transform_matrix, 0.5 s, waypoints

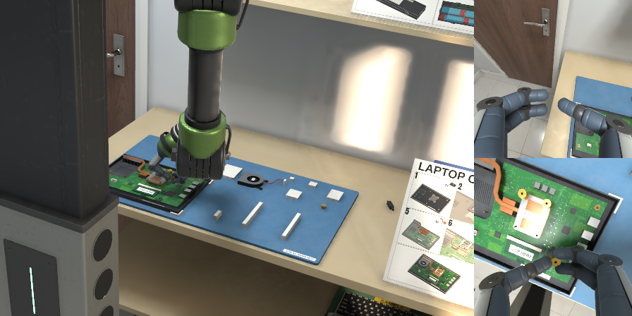R 428 31 906, 11 14 -98, 47 -88 -7, 2, tips 0 -10 129, 12 10 130, -12 9 130. L 461 370 1152, 71 15 -68, 18 -98 -2, 12, tips 0 15 129, 12 -14 130, -12 -14 131. Base. Camera -997 -737 1854, 82 33 -47, 41 -91 7
right matrix: 0.878 0.466 0.109 0.428 0.451 -0.882 0.139 0.031 0.161 -0.073 -0.984 0.906; gripper: 0.002; thumb: 0.000 -0.010 0.129; index: 0.012 0.010 0.130; middle: -0.012 0.009 0.130
left matrix: 0.677 0.182 0.713 0.461 0.108 -0.983 0.148 0.370 0.728 -0.024 -0.685 1.152; gripper: 0.012; thumb: 0.000 0.015 0.129; index: 0.012 -0.014 0.130; middle: -0.012 -0.014 0.131
base: 0.000 0.000 0.000

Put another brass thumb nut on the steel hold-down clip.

right matrix: 0.813 0.581 -0.029 0.444 0.582 -0.812 0.040 0.075 0.000 -0.049 -0.999 0.893; gripper: 0.000; thumb: 0.000 -0.007 0.127; index: 0.012 0.007 0.129; middle: -0.012 0.007 0.129
left matrix: 0.677 0.181 0.714 0.461 0.108 -0.983 0.147 0.371 0.728 -0.022 -0.685 1.151; middle: -0.012 -0.014 0.130
